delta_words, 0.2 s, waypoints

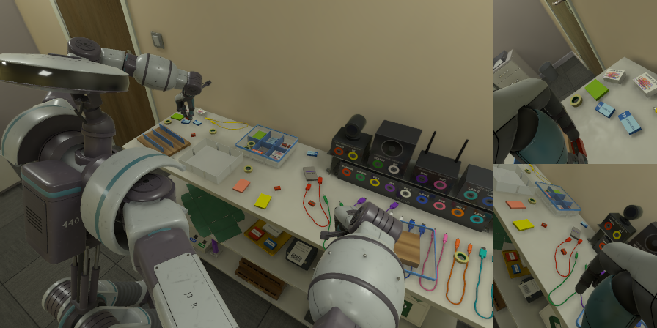R 239 744 510, 1 100 0, 9 0 100, 46, tips 21 13 153, 21 103 154, 8 55 93. L -352 823 1375, 0 100 0, 79 0 -62, 9, tips 21 -37 153, 24 -79 155, 8 -55 86. Base. Camera 943, -3 65 76, 100 5 0

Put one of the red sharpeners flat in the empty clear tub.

R right 0 close 1t500499500i500500500m500500500 L right 25 up 1 near 26 cw 21 close 9t500496499i500504499m500500500 B500500500
